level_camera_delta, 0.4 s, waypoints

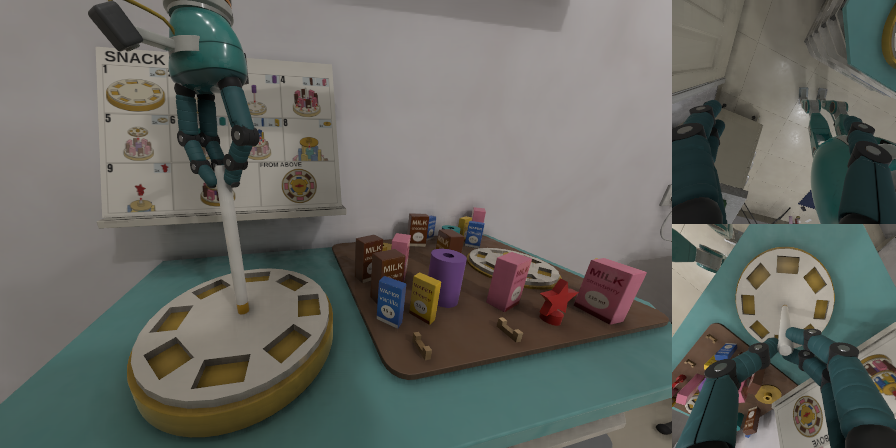R -132 24 272, 0 100 0, -87 1 49, 2, tips 0 -12 145, 12 10 147, -12 5 145. L -384 -59 -111, 0 100 0, 82 0 57, 126, tips 0 75 145, 12 -74 147, -12 -74 147. Base. Head -35 18. Camera 263, 0 31 95, 100 0 0

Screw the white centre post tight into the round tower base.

R500500500500500500510t500495501i500505500m500505500 L500500500 B500500500 E501500
